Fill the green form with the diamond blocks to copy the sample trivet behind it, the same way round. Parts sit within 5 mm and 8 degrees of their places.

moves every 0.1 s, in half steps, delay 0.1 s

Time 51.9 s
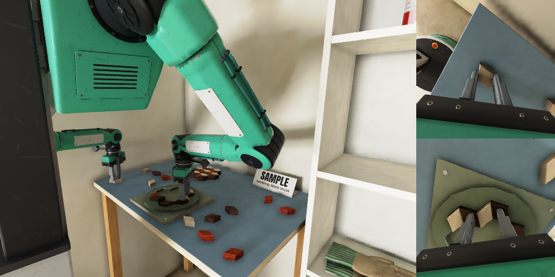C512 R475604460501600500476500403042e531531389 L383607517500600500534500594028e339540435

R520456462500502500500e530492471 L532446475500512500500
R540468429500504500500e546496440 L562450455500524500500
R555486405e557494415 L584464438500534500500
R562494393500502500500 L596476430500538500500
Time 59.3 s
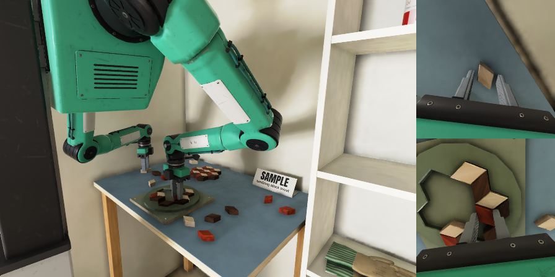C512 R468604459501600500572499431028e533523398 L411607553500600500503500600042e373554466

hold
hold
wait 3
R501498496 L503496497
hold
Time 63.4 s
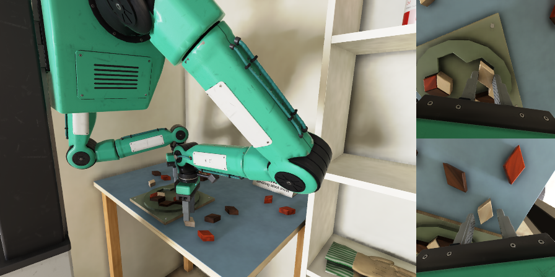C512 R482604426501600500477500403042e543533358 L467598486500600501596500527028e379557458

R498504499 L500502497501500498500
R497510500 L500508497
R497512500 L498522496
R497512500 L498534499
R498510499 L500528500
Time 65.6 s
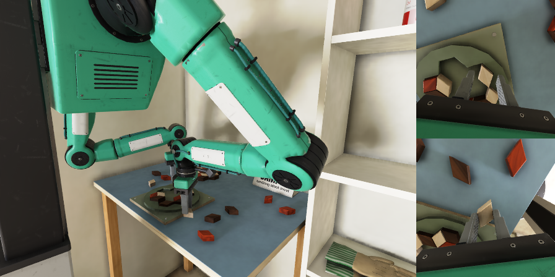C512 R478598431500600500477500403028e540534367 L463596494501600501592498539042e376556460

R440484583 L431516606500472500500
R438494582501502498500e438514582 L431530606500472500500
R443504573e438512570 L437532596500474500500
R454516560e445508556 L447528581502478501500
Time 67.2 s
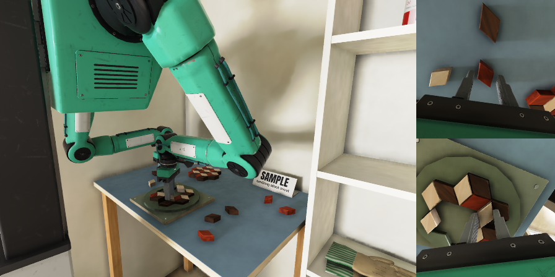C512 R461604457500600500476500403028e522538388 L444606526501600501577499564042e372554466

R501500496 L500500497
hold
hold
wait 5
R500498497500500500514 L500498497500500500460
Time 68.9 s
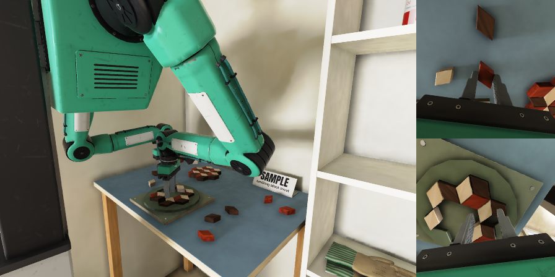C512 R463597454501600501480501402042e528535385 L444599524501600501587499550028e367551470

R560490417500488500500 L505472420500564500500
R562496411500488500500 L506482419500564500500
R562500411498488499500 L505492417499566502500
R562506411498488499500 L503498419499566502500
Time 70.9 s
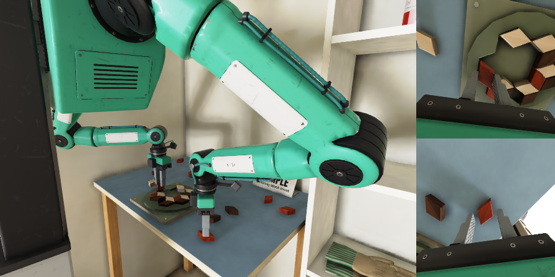C512 R497605406501600500504500400042e554522340 L447599480501600501572500431028e353543478

R500510497 L498520499
R500506497 L498524499
R498504499 L496518499
L496510499
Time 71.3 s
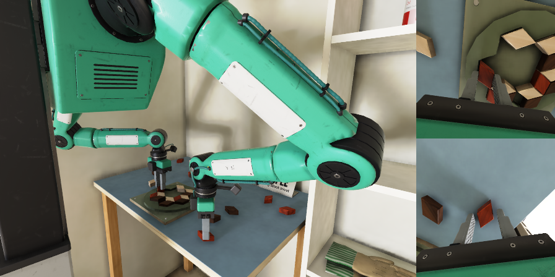C512 R497608406501600500504500400042e553523340 L447603480501600501572500431028e353543477

hold
R500498500 L497502500
L497502500502500501500
hold
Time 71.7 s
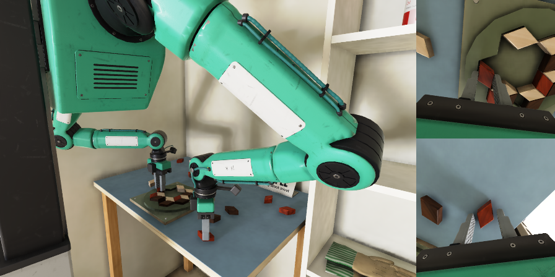C512 R497608406501600500504500400042e553523340 L447603480501600500572499431028e353543477

hold
L497500500492500504500
L497496500485500508500
L497486500489500507500
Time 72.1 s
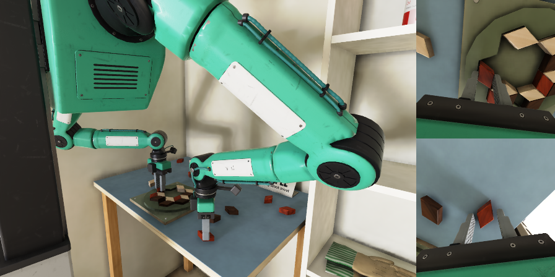C512 R497608406501600500504500400042e553523340 L446604480499600497572499431028e355543478

L498478499495500503500
L497474497
L497474497
L500482497
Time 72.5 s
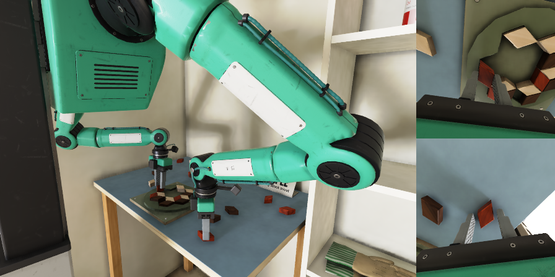C512 R497608406501600500504500400042e553523340 L446599480497600493572498431028e355543479

hold
hold
hold
hold
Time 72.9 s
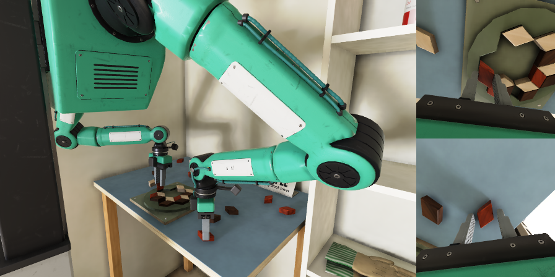C512 R497608406501600500504500400042e553523340 L447598480497600493572498431028e355543479

L500500500501500498500
L501504498503498497500
L501508498
L500514497
L498522499
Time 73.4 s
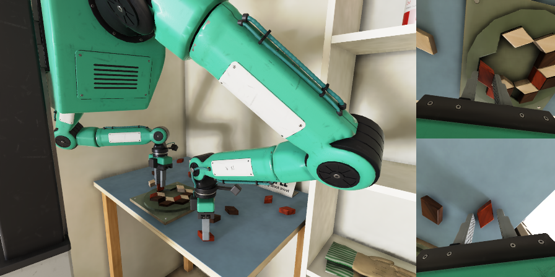C512 R497608406501600500504500400042e553523340 L447600480498600494573497431028e355543478

L498526499
L498518499
L496508499
hold
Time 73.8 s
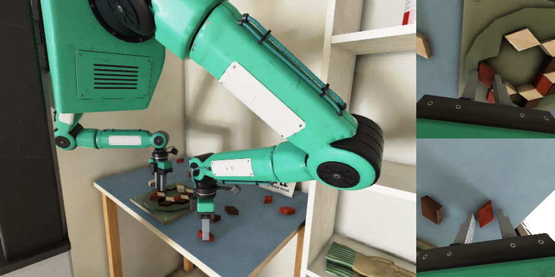C512 R497608406501600500504500400042e553523340 L447604481498600494573497431028e355543477

hold
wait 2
R498498499500500500460 L498500499500500500514
R498498499500500500460
R498498499500500500461
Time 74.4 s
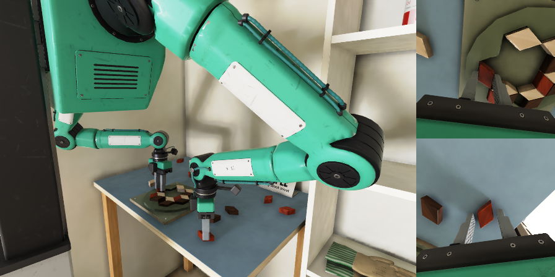C512 R497608406501600500504500400029e553523340 L446604481498600494573497432042e355543477

hold
R500496500500502500500 L498494499
R499476502500510500500 L498474499502492501500
R495456509500520500500 L497456503502480501500
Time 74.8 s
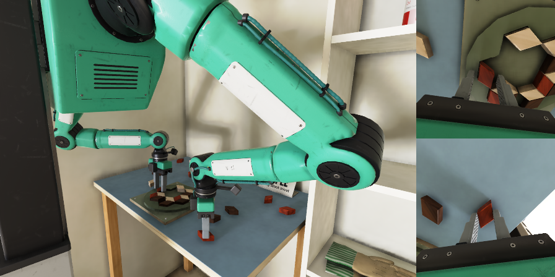C512 R497607406501600499503499400028e553522340 L446603481498600494573497432042e355543477

R482448537501536498500 L490454515503464500500
R469454571501552498500 L481468528503452500500
R458466598500558500500 L473490540503446500500
R454478610502560501500 L471508549503444500500
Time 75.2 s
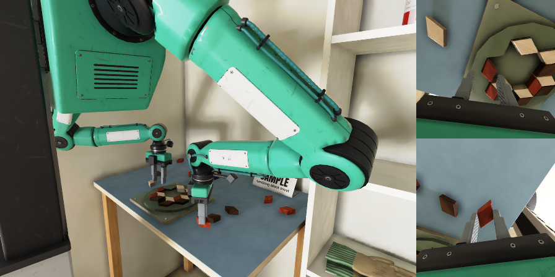C512 R493597417501600500473500404028e549528349 L444595485499600495589498455042e352543473

R452488614502560501500 L470516551503444500500
R452494612500560500500 L471516546503446500500
R452498612501560498500 L471514543504446501500e493504471
R452498612501558498500 L471514543504444501500
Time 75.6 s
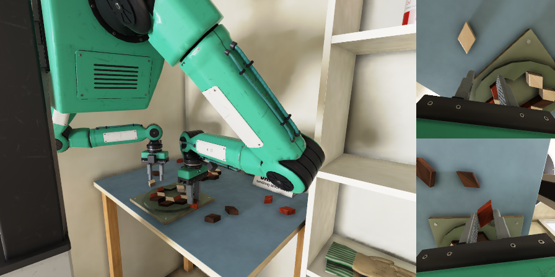C512 R483596441501600499435499424028e535537369 L438599495501600496600499493042e349544466

R454498613503558500500 L471514546504444501500
R455500609503558500500e428508591 L471516546504446501500
R461510595503552500500e442496584 L476512540504452501500
R469518576503542500500e450494565 L481510528503460503500
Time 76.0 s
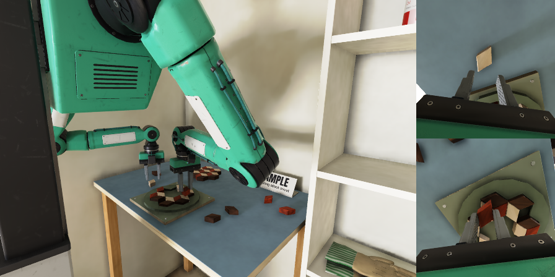C512 R474596465501600499409500458028e520539388 L432602505501600499595499533042e350546459

R483514541503526500500 L490504515503478503500
hold
R500500497
hold
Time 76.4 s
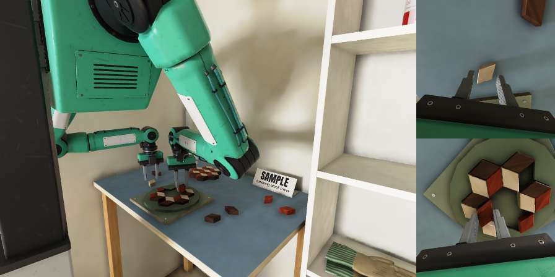C512 R471599473501600500404501472028e516539392 L430603509500600501589499545042e352547458

R501500498 L500498497500500500500
R501504498 L500504497
R501508498498498499500 L502508494
R501520496 L502510494
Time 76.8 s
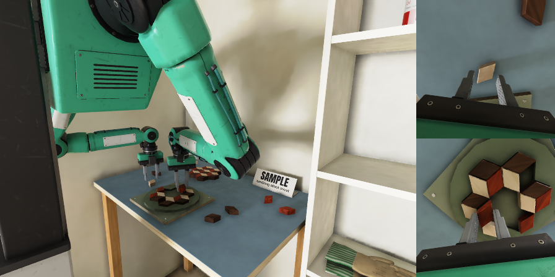C512 R471599473501600500404501472028e516539392 L430604508500600500589500545042e352547457

R503526497 L501510496
R503522497 L500510497
R503508500 L500508497
hold
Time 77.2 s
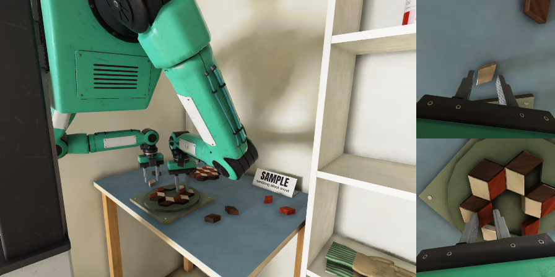C512 R471604473501600500404501471028e515540392 L431606508500600500589500545042e352547457

hold
hold
R500498497500500500514 L500498497500500500460
L500498497500500500460
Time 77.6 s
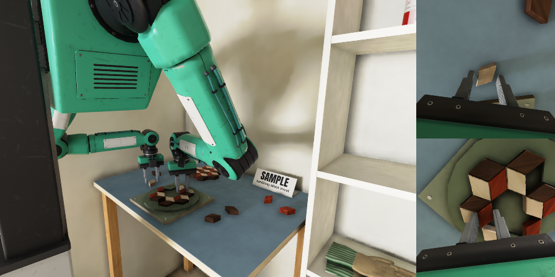C512 R472604473501600500404501471029e515540392 L431607508500600500589500545041e352547457

L500498497500500500460
hold
R501486496 L500484497501496498500
R504464495500498500500 L501462496501488498500
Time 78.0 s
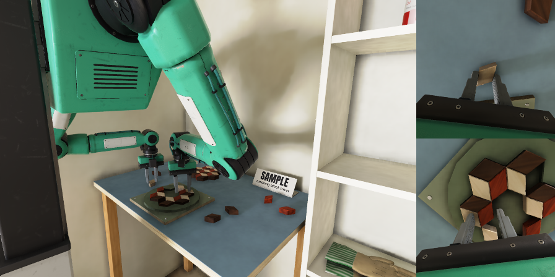C512 R472603473501600499404501471042e515540392 L431606508501600500589499546028e352547457

R523454485500496500500 L510450485500476500500
R551464467502494501500 L526450470500464500500
R581480451500492500500 L540460456502458501500
R599490442500492500500e570490433 L551470446502454501500e559528453
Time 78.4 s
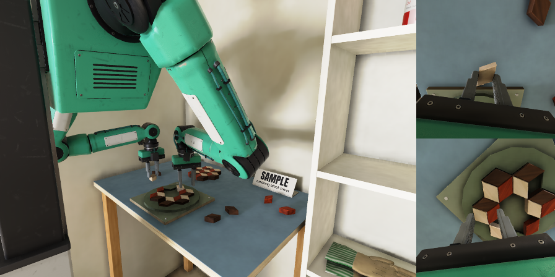C512 R481596467501600500405501467042e525537386 L435597503501600501576499565028e358551450

R602502439500492500500e565488427 L552482445499454502500
R602514439500492500500e562486424 L549492445500454500500
R603522441500492500500e558482426 L551500443500454500500
R603528441500492500500 L551504443500456500500
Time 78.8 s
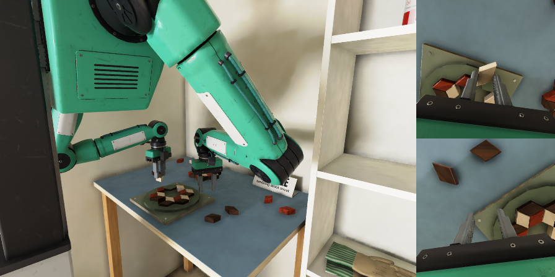C512 R503598455501600500408501462042e538535370 L446595492500600501550499587028e371556438

R596530443500492500500 L548508446500458500500
R581528451500492500500 L539514454500462500500
R555518466 L526514470501474498500
R524508484 L510508485501488498500
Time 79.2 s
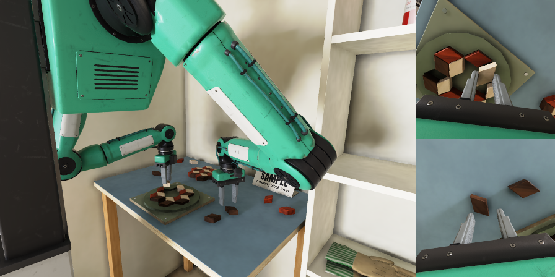C512 R520604445501600500410501457042e545531358 L455597482500600501526499597028e381556426

hold
R496498502
hold
hold
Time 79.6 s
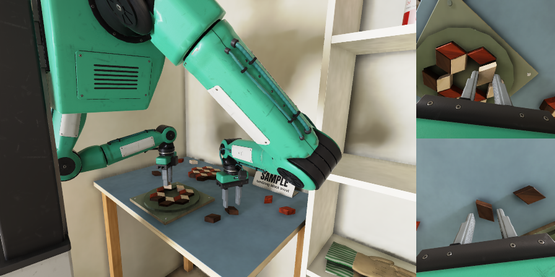C512 R520604444501600500410501457042e545531357 L455598482501600501524499597028e381556425

hold
hold
hold
R497504500 L497504500499500502500
R497510500500498500500 L497510500
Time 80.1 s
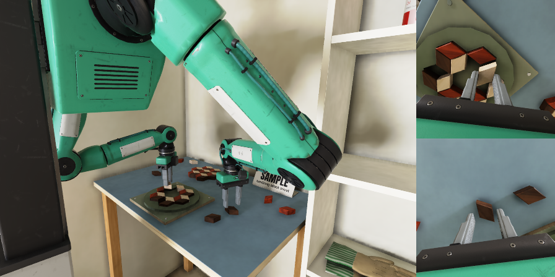C512 R520604444501600500410501457042e545531358 L455598482500600501524499597028e381556425

R498514499 L498524499
R498512499 L498536499e495500503
R497510497 L497528500
R498508499 L495512503
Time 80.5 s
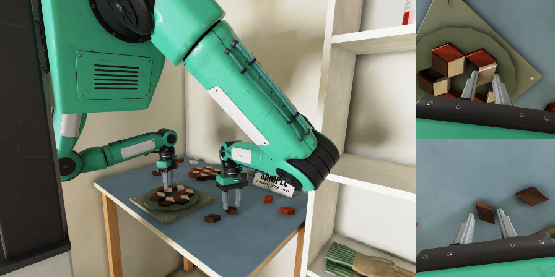C512 R520607444501600500410501456042e545531358 L455603482499600500524500597028e381556425

hold
L497500500500500500500
R498498499
hold
hold
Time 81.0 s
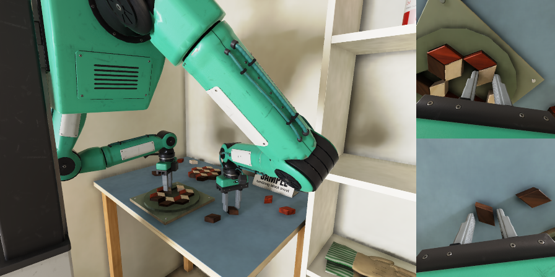C512 R520608444501600500410501456042e544532358 L454604482500600500524500597028e381556425

hold
R498498499500500500460 L497500500500500500514
R498498499500500500460
R498498499501500498468
hold
R496486499500496500500 L498486499500502500500
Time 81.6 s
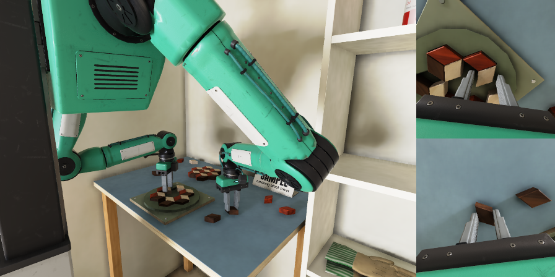C512 R520608444501600500410501456028e544532358 L454604483500600500524500597042e381556425

R494464500500490500500 L497464500500506500500
R478450507500480500500 L490452521500514500500
R450450515500470500500 L476458550500522500500e484506559
R420458526500462500500 L461474580500526500500e474504580
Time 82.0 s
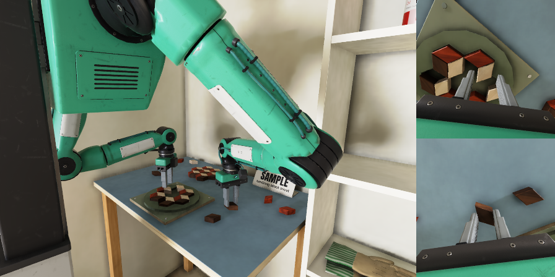C512 R517601445501600500415501447028e546529360 L453597485500600500531500595042e379557431

R403472531498460499500 L454488597500528500500e469500586
R398482534498460499500 L453496602500528500500e469496586
R398492531499462502500 L453498602500528500500e469492586
R399498529499460502500 L453504599500528500500e468488583
